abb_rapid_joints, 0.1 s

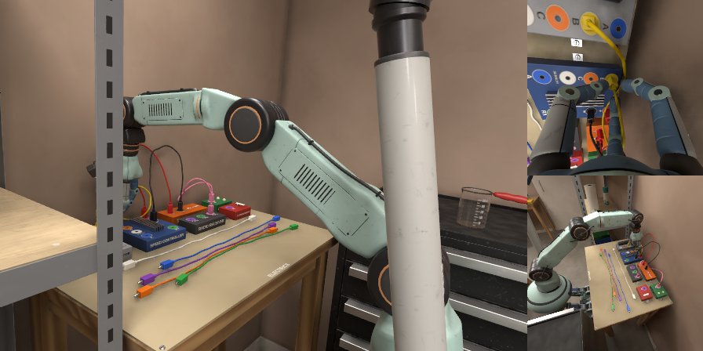R joints -5 38 47 -1 74 27, 663 59 76, 18 2 -98, 91 -38 16, 22, tips 0 -19 147, 17 9 147, -16 9 146. Torso joints 127. Base. Camera -112 595 356, 53 -83 -19, -83 -55 8
MoveAbsJ [-5.2,37.6,46.9,-0.9,73.6,27.2], vmax, fine, tool0;
g_MoveTo 22.0;
Set_thumb [0.0,-19.2,146.8];
Set_index [16.5,9.3,146.7];
Set_middle [-16.4,9.3,146.3];
Set_torso [127.1];
Set_base [0.0,0.0,0.0];

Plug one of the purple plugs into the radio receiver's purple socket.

MoveAbsJ [-5.5,35.7,48.0,-1.0,74.3,27.5], vmax, fine, tool0;
Set_thumb [0.0,-18.7,146.2];
Set_index [16.2,9.2,146.7];
Set_middle [-16.6,9.7,146.3];
Set_base [-0.1,0.1,0.0];
